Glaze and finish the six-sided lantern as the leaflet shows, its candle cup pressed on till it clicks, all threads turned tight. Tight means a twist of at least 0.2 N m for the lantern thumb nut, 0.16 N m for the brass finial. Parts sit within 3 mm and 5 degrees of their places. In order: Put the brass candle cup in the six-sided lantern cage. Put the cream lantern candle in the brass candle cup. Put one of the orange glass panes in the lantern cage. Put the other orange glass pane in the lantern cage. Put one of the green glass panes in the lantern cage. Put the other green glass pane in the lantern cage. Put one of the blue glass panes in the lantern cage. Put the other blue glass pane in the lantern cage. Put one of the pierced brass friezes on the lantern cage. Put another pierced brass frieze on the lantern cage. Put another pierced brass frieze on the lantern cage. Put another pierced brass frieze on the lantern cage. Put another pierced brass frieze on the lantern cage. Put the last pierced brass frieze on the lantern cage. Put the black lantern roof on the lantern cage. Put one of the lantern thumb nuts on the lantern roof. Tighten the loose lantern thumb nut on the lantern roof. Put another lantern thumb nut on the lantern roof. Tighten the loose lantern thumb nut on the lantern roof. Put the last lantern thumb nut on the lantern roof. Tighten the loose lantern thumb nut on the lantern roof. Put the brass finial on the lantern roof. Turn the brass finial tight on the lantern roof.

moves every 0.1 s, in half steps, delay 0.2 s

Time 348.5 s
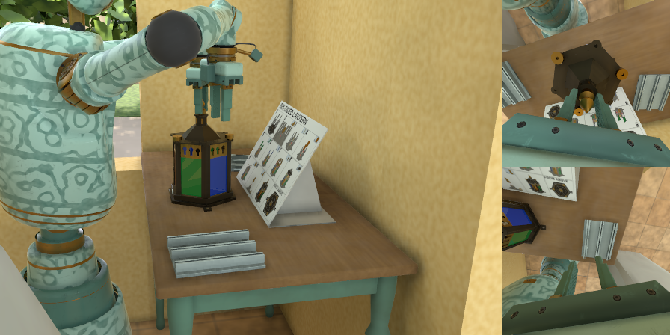C517 R486562549499600499557500418034e470513480 L467573632502600500516500599033e427529693

L500500500500378500500
L500500500497378501500
L498498499497380501500
L498498499499378502500
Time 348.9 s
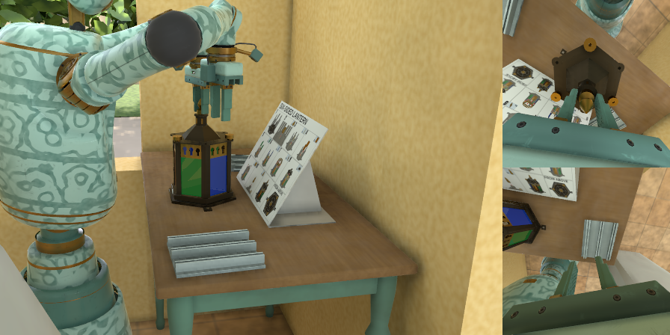C517 R486562549499600499557500418034e470513480 L467573632502600500433501574033e425519692

L498498499499378502500
L498498499499378502500
L497498501499380502500
L499498502500380500500
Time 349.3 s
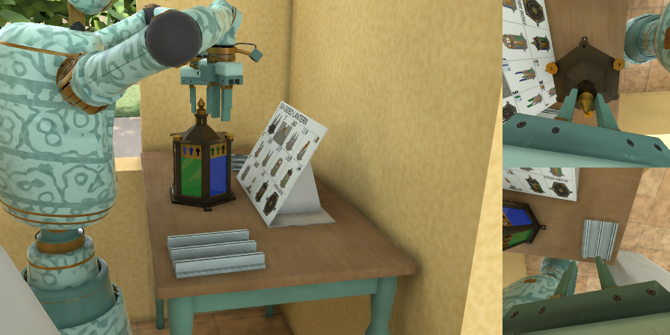C517 R486562549499600499557500418034e470513480 L467573632502600499400502494033e422509689

L498498499500378500500e485444465
L498500499499378502500
L498498499499380502500e489466475
L500498500500378500500e496486489
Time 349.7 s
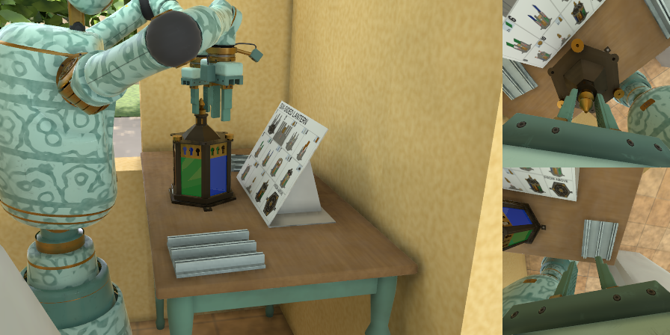C517 R486562549499600499557500418034e470513480 L467573632502600500442501418033e419498684

L499500502500380500500e498498499
L499500502498378499500e500504504
L498498499498378499500e499502502
L498498499500386500500e499496497
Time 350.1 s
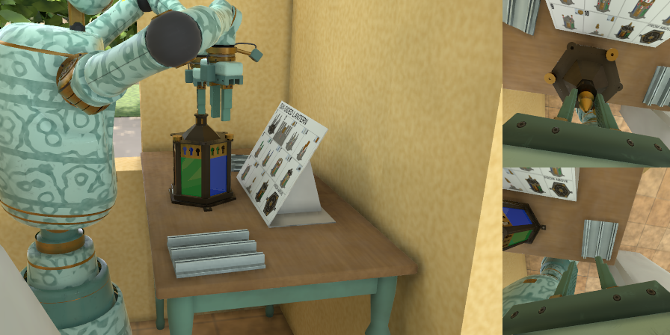C517 R486562549499600499557500418034e470513480 L467573632502600500528499404033e418493680

L498500499499430502500
L500498500500472500500
hold
hold
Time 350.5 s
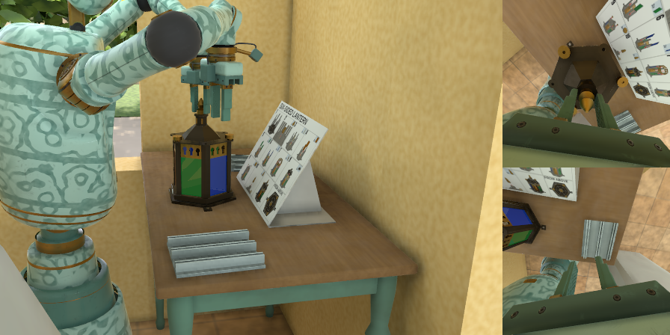C517 R486561549500600499557500418034e470513480 L467573632502600499586498448033e418493680

L498500499500550500467
L498500499500600500500
L500500500500620500500
L500500500501624498500
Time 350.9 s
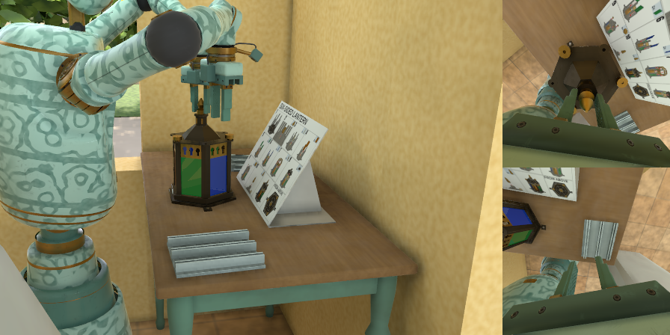C517 R486562549499600499557500418034e470513480 L467573632502600500579498439028e418494681

L500500500501622498500
L501500498500620500500
L501500498500622500500
L501500498501622498500
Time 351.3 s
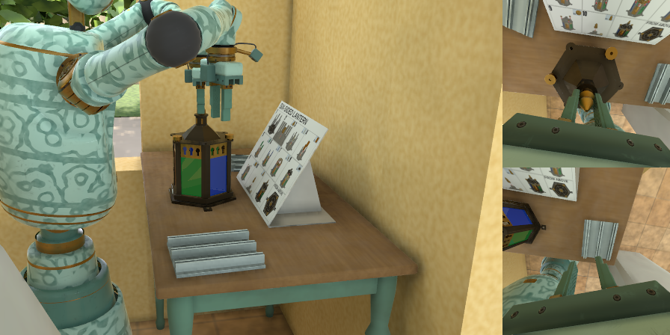C517 R486562549499600499557500418034e470513480 L467573632502600500502500400026e421505688

L502500496501624498500
L502500496501622498500
L502500496501620498500
L502500496499622497500
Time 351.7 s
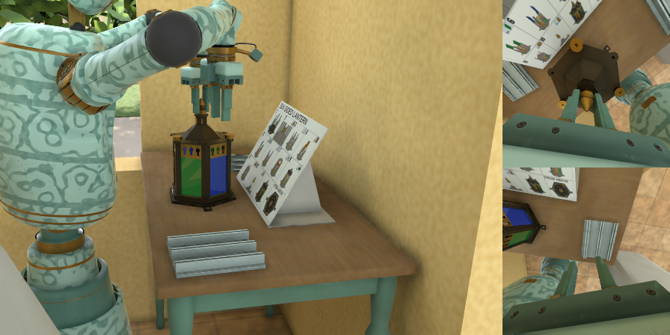C517 R486562549499600499557500418034e470513480 L467573633501600500423501436026e424516692

L500500496499622497500e514560504
L500500496499624497500
L500500496499622497500
L500500496499622497500
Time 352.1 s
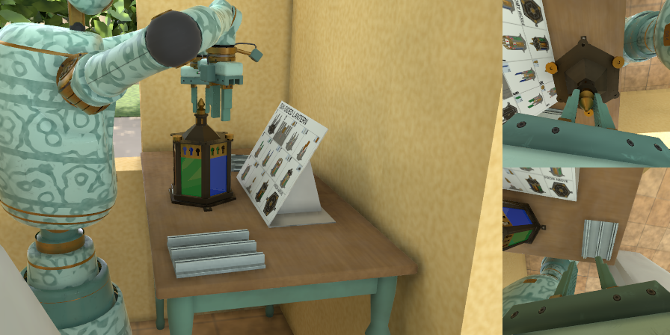C517 R486562549499600499557500418034e470513480 L467573633501600500402501519026e427526693

L500500496499622497500
L499500497499624497500e510554491
L499500497499624497500e508540492
L499500497501622498500e504516495
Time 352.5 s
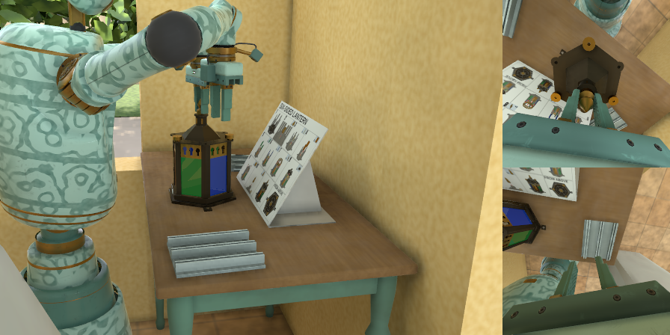C517 R486562549499600499557500418034e470513480 L467573633501600500453501588026e429536692

L499500497501622498500e500502500
L498500499501622498500e500502500
L498500499501622498500e500502500
L498500499503614499500e501506498
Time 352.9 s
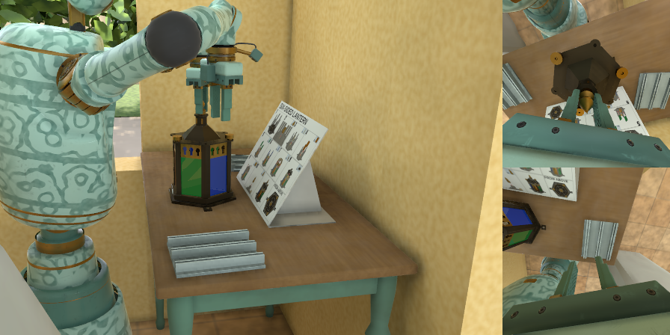C517 R486561549500600499557500418034e470513480 L467573632501600499540500592026e430541691

L500500500501574498500
L500500500501528498500
hold
hold
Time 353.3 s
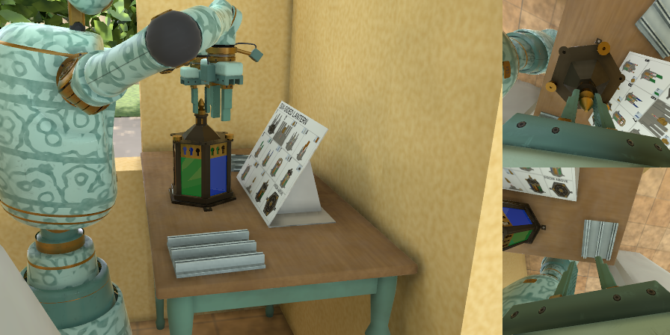C517 R486562549499600499557500418034e470513480 L467573632501600499592499539026e430542691

L499500502500450500510
L499500502500400500507
L497498501500378500500
L498498499500378500500
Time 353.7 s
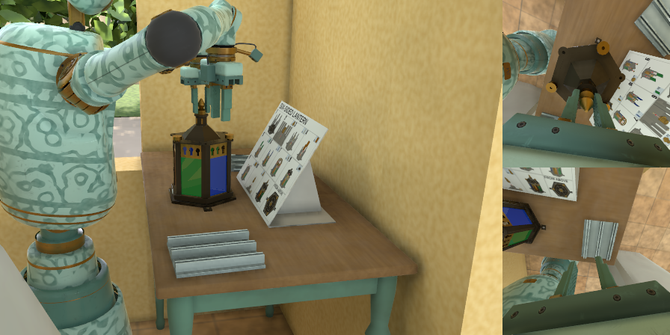C517 R486562549499600499557500418034e470513480 L467573632501600499587500549031e430541691

L498498499498378499500
L500498500498378499500
L498498499499378502500
L498498499499378502500
